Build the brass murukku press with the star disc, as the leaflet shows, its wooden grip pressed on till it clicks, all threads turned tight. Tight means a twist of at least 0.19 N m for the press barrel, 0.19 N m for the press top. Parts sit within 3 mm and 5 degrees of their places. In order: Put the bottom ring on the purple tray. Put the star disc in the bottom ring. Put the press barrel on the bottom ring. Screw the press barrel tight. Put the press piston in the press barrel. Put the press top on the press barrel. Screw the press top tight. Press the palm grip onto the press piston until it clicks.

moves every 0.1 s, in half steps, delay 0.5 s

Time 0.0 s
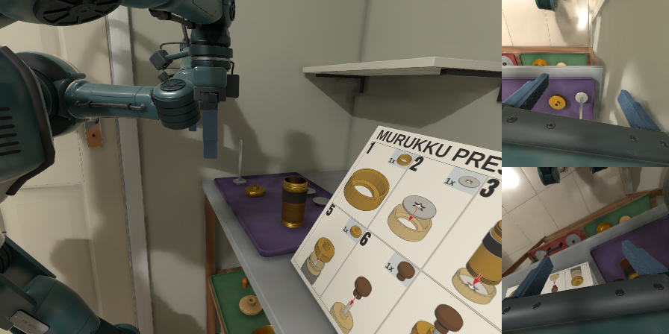C516 R483524367500600500487500599110e471477293 L456531462500600500488500599110e462508394

hold
B500500496
B500500487
B500500475
B500500463
B500500451
B500500442
B500500435
B500500429
B500500427
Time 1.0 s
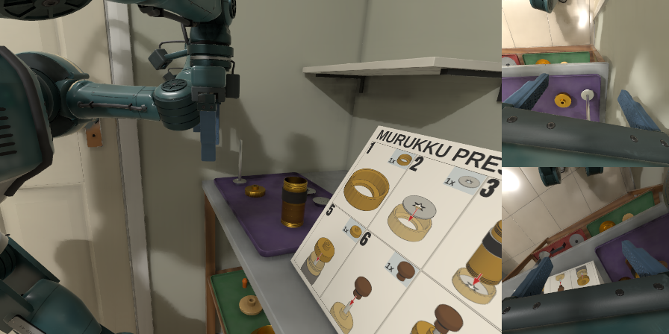C516 R485524357500600500496500600110e467477287 L466531454500600500497500600110e465508388

B500500425
B500500427
B500500430
B500500436
B500500444
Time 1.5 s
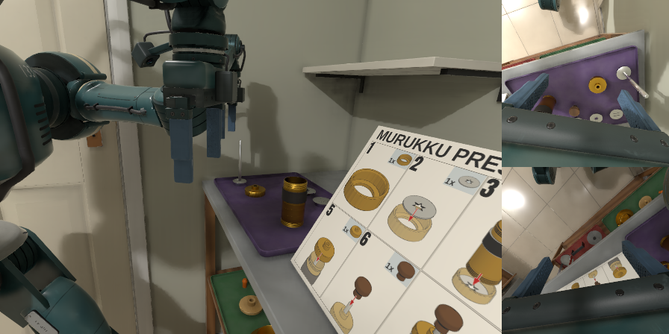C516 R483524333500600500520500598110e448477267 L488531431500600500520500598110e472508366

B500500454
B500500464
B500500476
B500500489
hold
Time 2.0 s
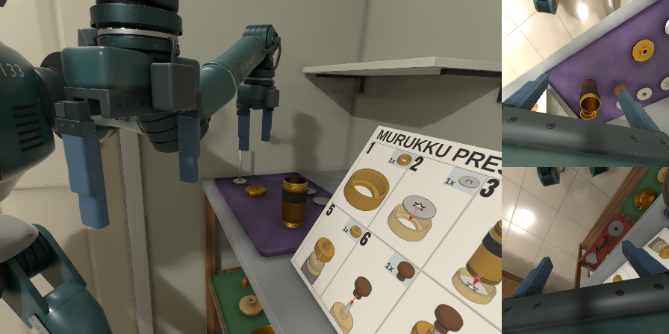C516 R475524307500600500544500590110e424477252 L505531401499600500545500590110e473508342

hold
L527516504500506500476e504488502 B500500500
L554532509500510500500e509472509
L573546514500512500500e520480519
L586552516501512498500e536502536
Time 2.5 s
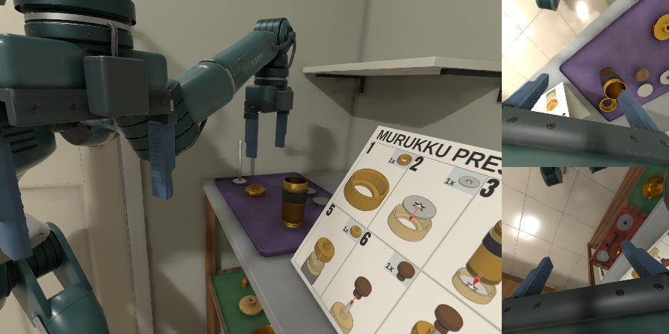C516 R471524300500600500551500586110e416477249 L508531392500600500552500586110e472508334

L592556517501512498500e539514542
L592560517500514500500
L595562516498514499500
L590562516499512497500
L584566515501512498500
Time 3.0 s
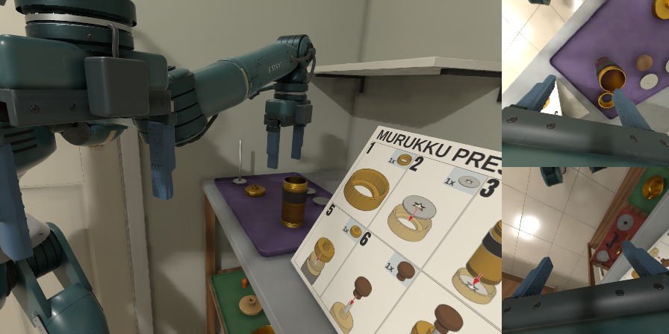C516 R471524300500600500551500586110e416476249 L523540394499600500559500581086e477505339

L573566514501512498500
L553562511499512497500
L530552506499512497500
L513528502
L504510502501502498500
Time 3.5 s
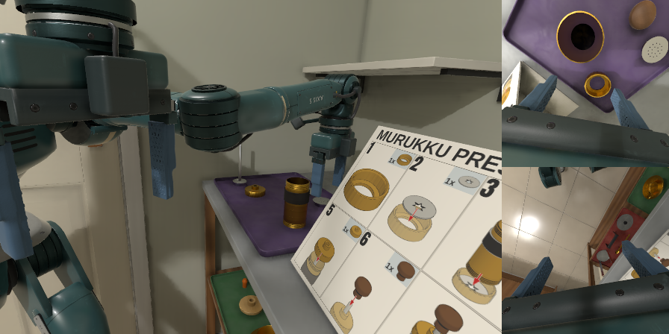C516 R471524300500600500551500586110e416476249 L548557398499600500568501573086e488510354

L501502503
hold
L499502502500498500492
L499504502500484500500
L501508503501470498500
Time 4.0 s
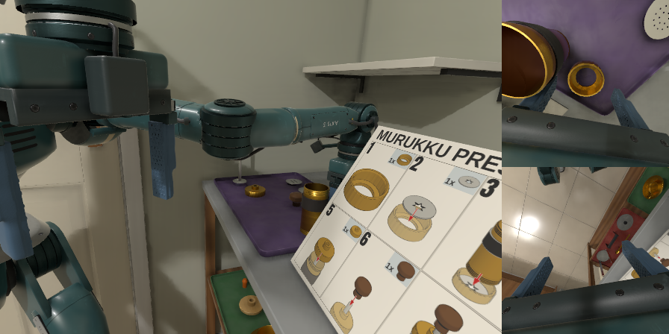C516 R471524300500600500551500586110e416476249 L556568399500600500573500568086e491515361

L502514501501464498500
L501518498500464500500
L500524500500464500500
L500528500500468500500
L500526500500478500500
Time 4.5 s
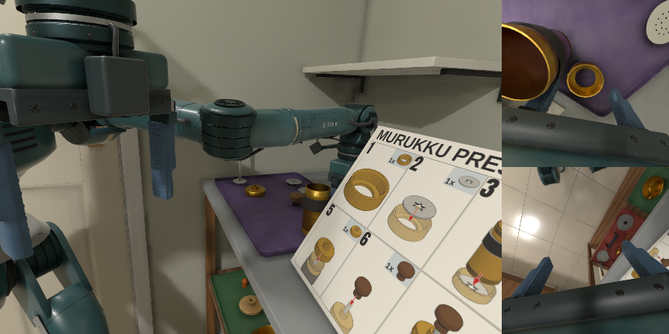C516 R471524300500600500551500586110e416476249 L556569400500600500565500576078e491515361

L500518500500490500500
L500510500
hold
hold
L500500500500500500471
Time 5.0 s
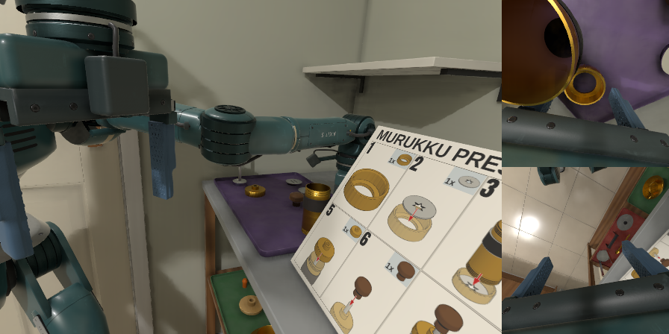C516 R471524300500600500551500586110e416476249 L556575399500600500539500592078e491518361

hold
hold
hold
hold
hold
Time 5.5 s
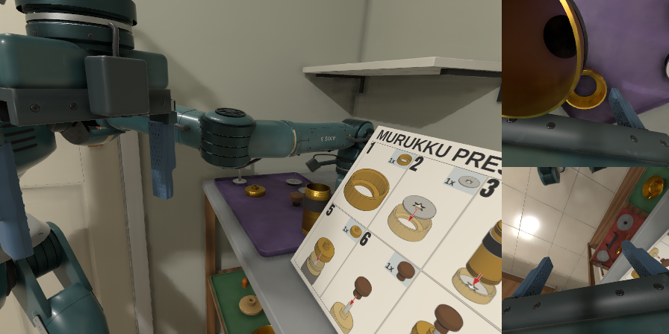C516 R471524300500600500551500586110e416476249 L556576399500600500538500593073e491518362

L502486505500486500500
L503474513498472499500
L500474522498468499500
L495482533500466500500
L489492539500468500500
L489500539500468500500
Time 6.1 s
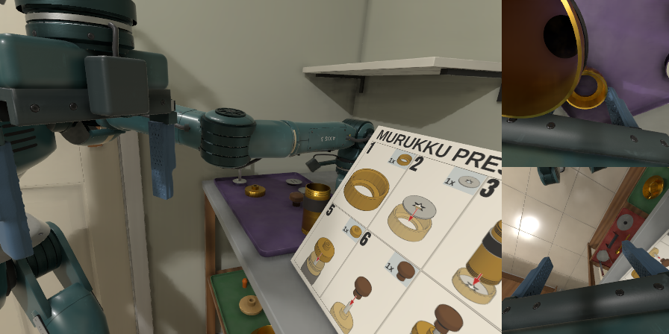C516 R471524300500600500551500586110e416476249 L556576399500600500536500593065e491518362

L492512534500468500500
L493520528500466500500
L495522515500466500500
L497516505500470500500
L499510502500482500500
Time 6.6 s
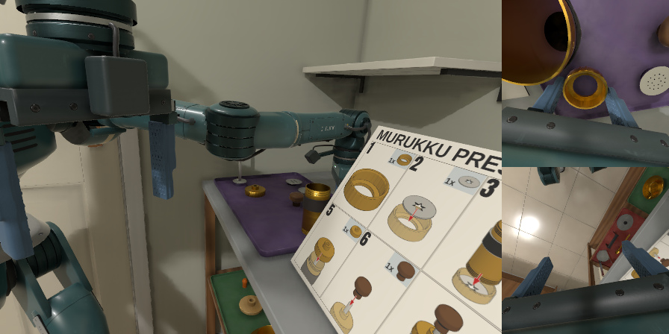C516 R471524300500600500551500586110e416476249 L555572408500600500506500600065e493516366

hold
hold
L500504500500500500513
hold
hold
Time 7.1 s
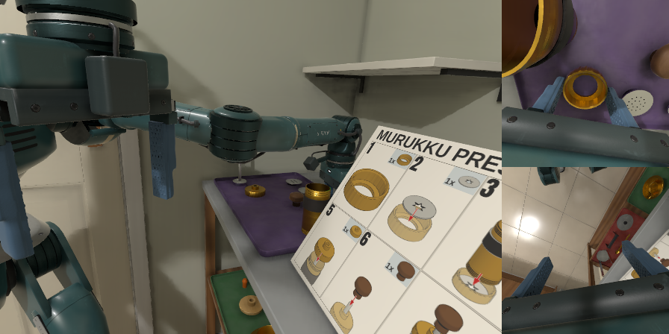C516 R471524300500600500551500586110e416476249 L554576413500600500476500597065e493517368

hold
hold
hold
L498476504500510500496
L496452513500522500500
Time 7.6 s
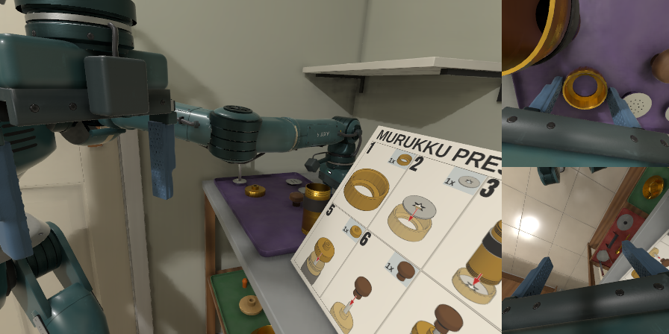C516 R471524300500600500551500586110e416476249 L554577413500600500475500597078e493518368

L491446536500526500500
L486456560500524500500
L481472578500524500500
L479490588500526500500
L478502590500526500500e511512559
L478508590502524501500e511512563
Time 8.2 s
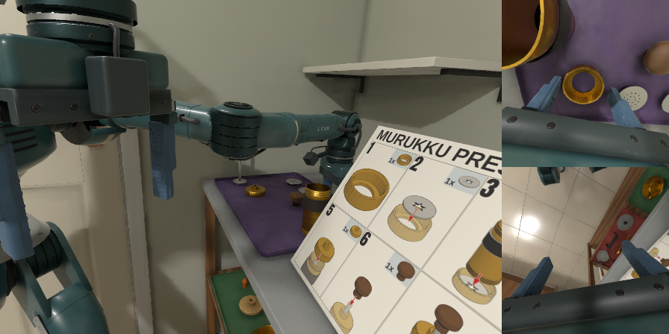C516 R471524300500600500551500586110e416476249 L553569416500600500488500599074e494514369

L479512583502524501500e506508559
L481512573500524500500
L486512560500524500500
L490512542500524500500
L494506521
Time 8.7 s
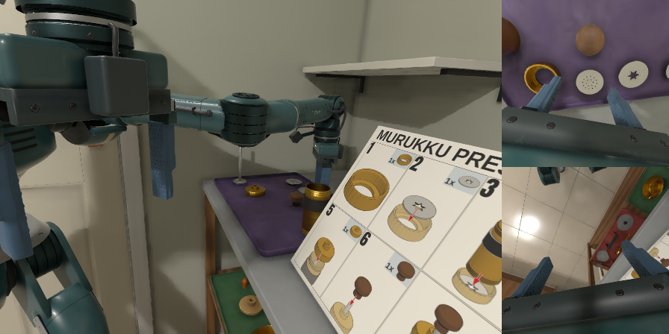C516 R471524300500600500551500586110e416477249 L547566440500600500512500599074e498514383

L498502508500504500500
L500500500
hold
L501502498501500498497
L502518501501500498497
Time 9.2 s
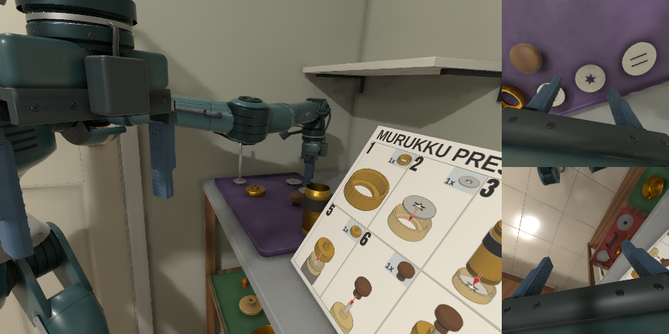C516 R471524300500600500551500586110e416477249 L544569454500600500532500595074e498515395

L502536501500500500500
L501538503
L501530503
L500516500
hold
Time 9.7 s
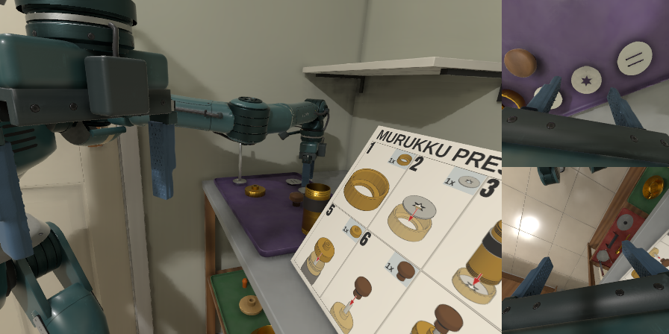C516 R471524300500600500551500586110e416477249 L544569454500600500532500595071e498516394

hold
L500500500500500500467
hold
hold
hold
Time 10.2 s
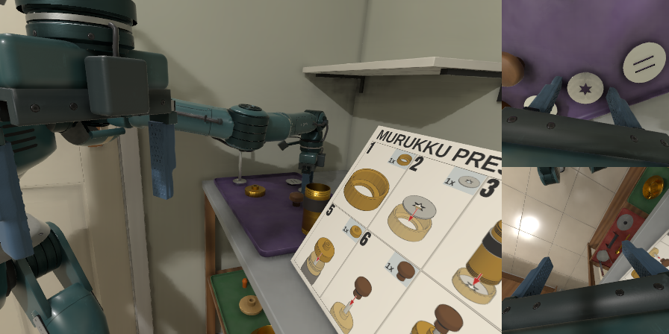C516 R471524300500600500551500586110e416477249 L544577455500600500532500595071e498519395

hold
hold
hold
hold
L504476487500490500500
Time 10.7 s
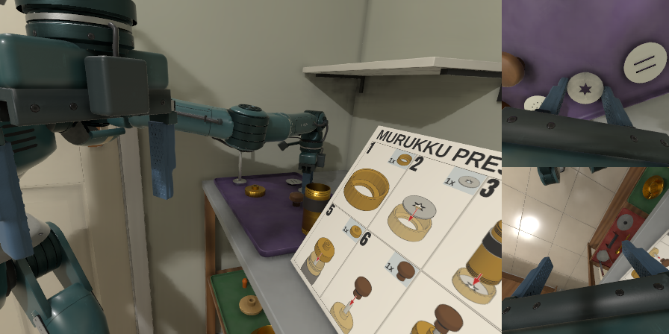C516 R471524300500600500551500586110e416477249 L544577454500600500532500595053e498519395

L508454466500480500500
L515452438500478500500
L520464414500478500500
L525476401500478500500
L524488398499478502500
L525496401499478502500
L524502407500478500500
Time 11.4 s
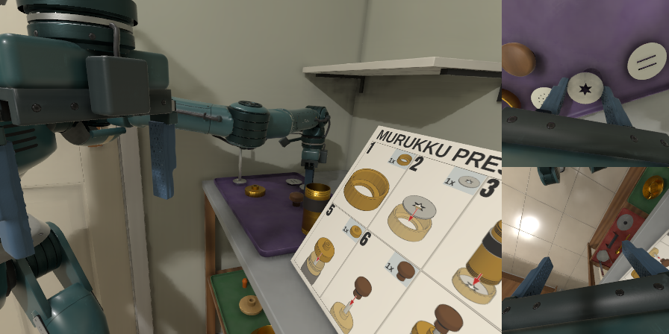C516 R471524300500600500551500586110e416477249 L545570449501600500523500597052e498515389

L518506424500478500500
L511508445500480500500
L507506472498488499500
L504504493498496499500
hold
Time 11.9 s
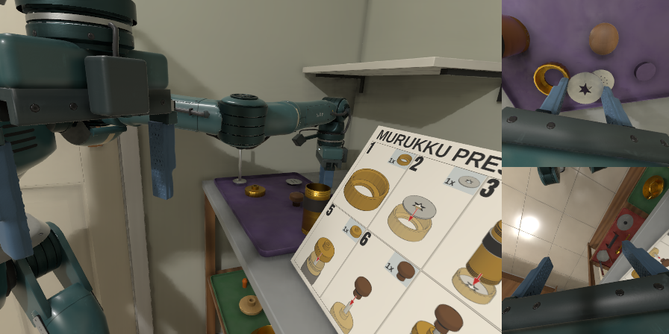C516 R471524300500600500551500586110e416477249 L552566422500600500502500600052e495513371

hold
L499512502
L499526502
L499528502
L500518500
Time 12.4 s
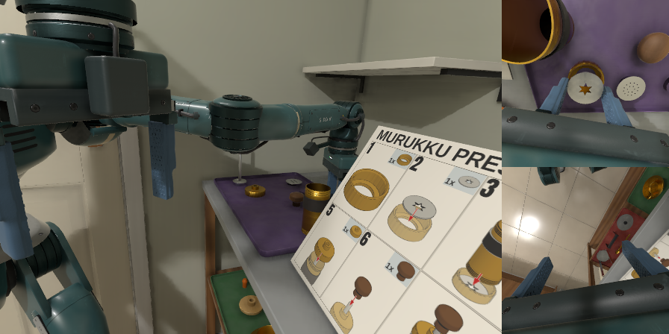C516 R471524300500600500551500586110e416477249 L554568412500600500489500599052e494513367

L500508500
hold
hold
L500500500500500500510
hold
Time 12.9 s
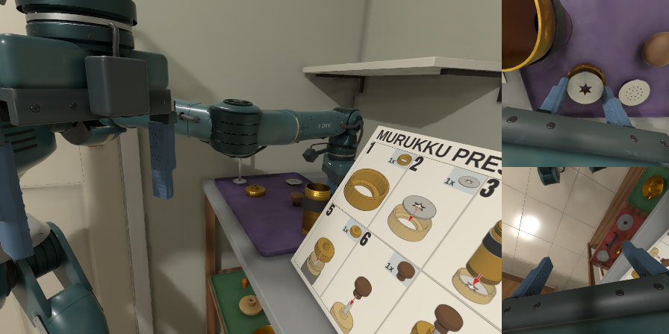C516 R471524300500600500551500586110e416477249 L554572413500600500490500599052e494515367

hold
hold
hold
hold
L500472500500500500519
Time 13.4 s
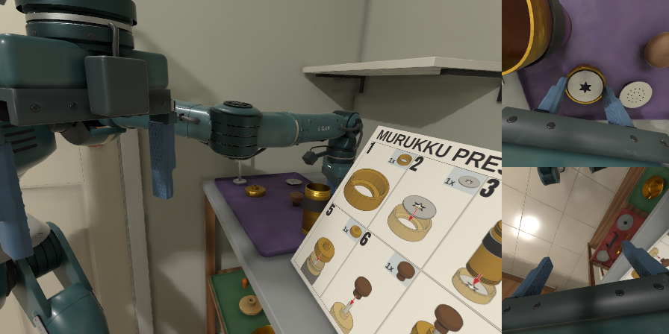C516 R471524300500600500551500586110e416477249 L554573413500600500490500599062e494516367

L498442499e502476496
L494418495e500464491
L488408488e498458486
L477408475
L463422462
L450450444
L443480438
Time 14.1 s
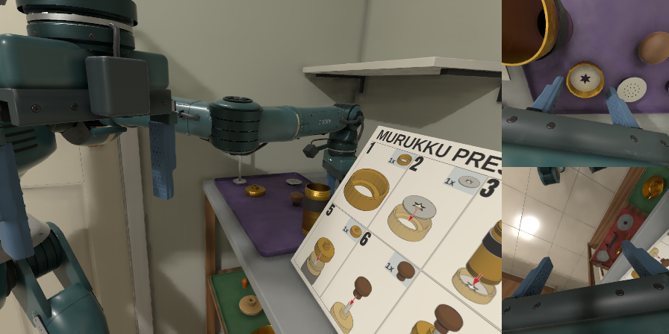C516 R471524300500600500551500586110e416477249 L554565413500600500489500599076e494511366

L451500446
L463510462
L481510479
hold
hold
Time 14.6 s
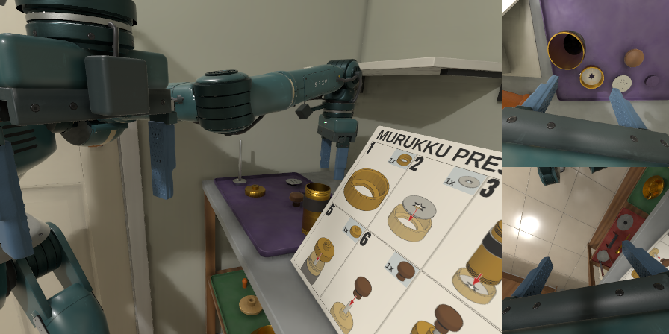C516 R471524300500600500551500586110e416477249 L544545402501600500490500599081e486504352

hold
L503524499500500500496
L503548499
L503560499
L503556499
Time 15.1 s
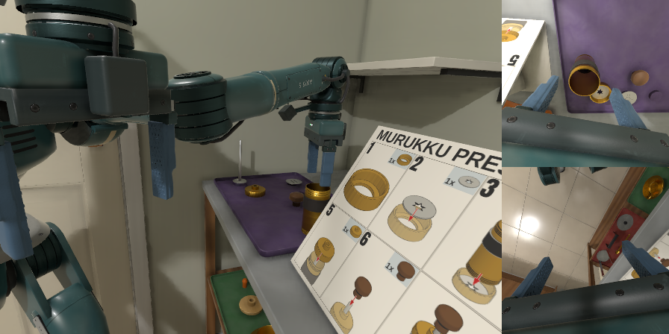C516 R471524300500600500551500586110e416477249 L537546395500600500490500599081e482505346

L501548498
L500536500
L500518500
L500506500
hold
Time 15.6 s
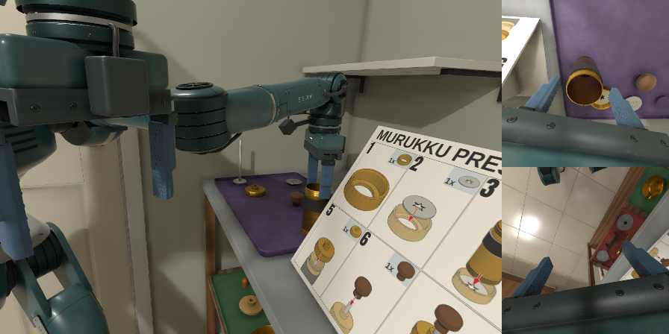C516 R471524300500600500551500586110e416477249 L538558395500600500490500599077e482511345

L500500500500500500466
hold
hold
hold
hold
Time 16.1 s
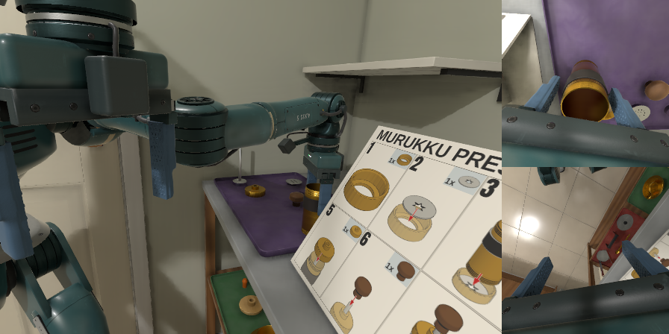C516 R471524300500600500551500586110e416477249 L538563395500600500490500599077e482513345

hold
hold
hold
L504478506500490500500
L513456515500482500500
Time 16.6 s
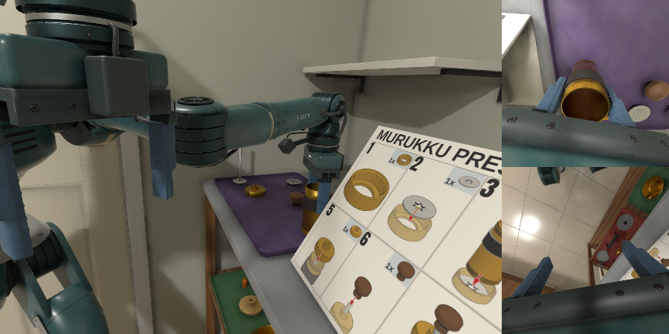C516 R471524300500600500551500586110e416477249 L538563395500600500490500599059e482513345

L530450535500478500500
L545458554500478500500
L551476559500480500500
L549492558500480500500
L541504547501478498500
L530508533501480498500
L514506516500488500500
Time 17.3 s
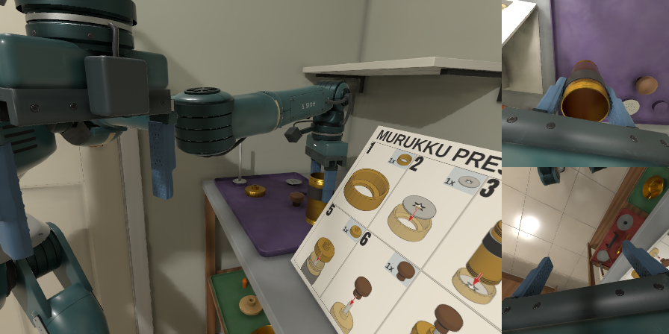C516 R471524300500600500551500586110e416477249 L543555400500600500476500597059e488508353

L504500504
hold
hold
L498512499
L499526497
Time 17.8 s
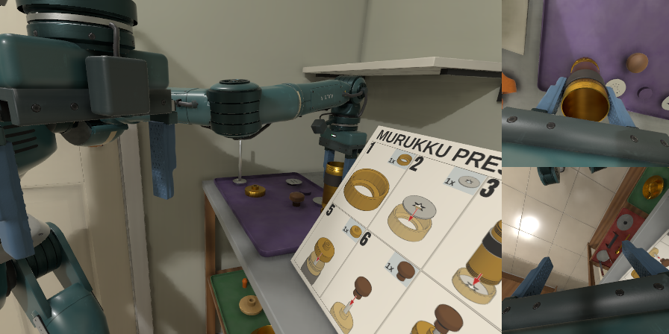C516 R472524300500600500551500586110e416477249 L554554413499600500459499591059e494507368

L499530497
L498526499
L500514500
L500512500
hold
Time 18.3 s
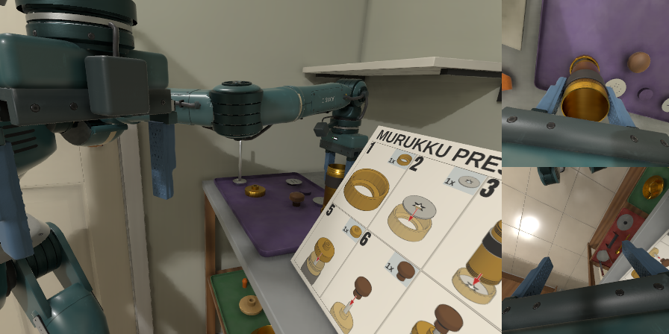C516 R471524300500600500551500586110e416477249 L554558413499600500458499591059e494508368

hold
L500512500500546500500
L500512500500592500500
L500512500500608500500
L500512500502610501500
L500512500502610501500e500516500
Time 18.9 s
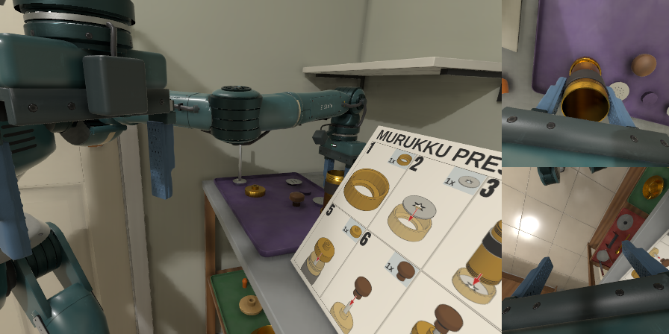C516 R471524300500600500551500586110e416477249 L554560413500600500458500591059e494509367

L500512500502610501500
L500512500502610501500
L500512500502610501500
L500512500502612501500
L500512500502610501500
